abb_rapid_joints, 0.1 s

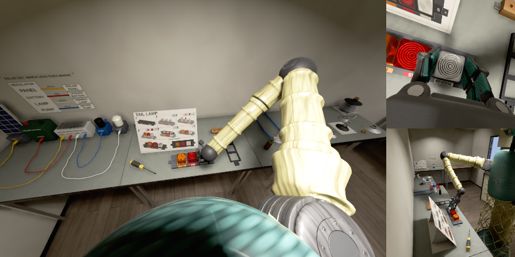R joints 109 46 26 137 -154 -63 -52, 544 -272 56, 49 -13 -86, -24 -97 1, 60. Torso joints 807. Base. Head -22 46. Camera 125 -31 807, 64 -26 -72, -37 -93 0
MoveAbsJ [109.1,45.8,25.8,136.7,-154.1,-62.8,-51.5], vmax, fine, tool0;
g_MoveTo 59.6;
Set_torso [807.3];
Set_base [0.0,0.0,0.0];
Set_head [-22.0,46.1];

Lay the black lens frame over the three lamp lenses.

MoveAbsJ [111.5,46.0,25.5,137.9,-152.5,-62.7,-52.2], vmax, fine, tool0;
Set_base [0.1,0.0,0.0];
Set_head [-21.9,46.1];
